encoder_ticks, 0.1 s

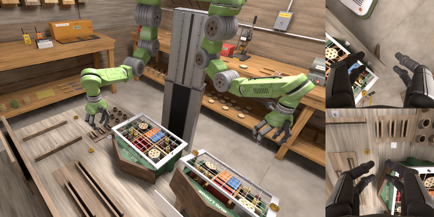R joints 0 -5 56 54 131 134 -34, 524 -194 967, -1 0 -100, -97 26 1, 22, tips 18 -19 146, 18 19 147, -18 19 146, -18 -19 146. L joints 59 -17 75 59 74 -163 -43, 290 541 1061, 0 0 -100, -54 84 0, 70, tips 19 43 147, 18 -43 147, -18 -43 147, -18 43 147. Torso joints 833. Base. Camera 1009 384 1581, -74 -36 -57, -48 88 7
2046,1996,2683,2662,3534,3570,1659,22,18,-19,146,18,19,147,-18,19,146,-18,-19,146,2716,1859,2907,2721,2887,189,1563,70,19,43,147,18,-43,147,-18,-43,147,-18,43,147,833,0,0,2048

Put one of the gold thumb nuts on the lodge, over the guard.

2079,2139,2553,2589,3605,3456,1698,23,18,-19,147,18,20,147,-18,20,147,-18,-20,147,2717,1858,2909,2720,2888,188,1563,70,19,43,147,18,-43,147,-18,-43,147,-18,43,147,833,0,0,2048
